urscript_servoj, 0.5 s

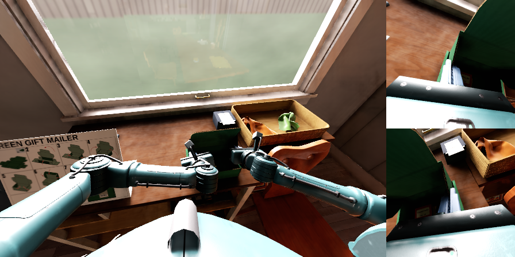R joints 29 54 -61 121 -3 -61 76, 492 -211 142, 83 4 -55, 1 -100 -4, 2. L joints 56 8 -95 101 1 -102 104, 466 -16 141, 81 16 -56, 22 -97 5, 2. Torso joints 459. Base. Camera 112 -4 613, 74 -3 -67, -4 -100 0
servoj([0.5058, 0.9358, -1.0616, 2.1179, -0.0497, -1.0687, 1.3284]) # right
rq_move(250) # right
servoj([0.9811, 0.1348, -1.6550, 1.7550, 0.0132, -1.7756, 1.8198]) # left
rq_move(250) # left
set_torso([0.459])
set_base([0.000, 0.000, 0.0000])

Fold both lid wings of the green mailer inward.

servoj([0.1616, 0.8348, -1.0499, 1.8725, -1.0940, -0.8936, 1.9629]) # right
rq_move(255) # right
servoj([0.8645, 0.0179, -1.9893, 1.4892, -0.4492, -1.8468, 2.1076]) # left
rq_move(255) # left
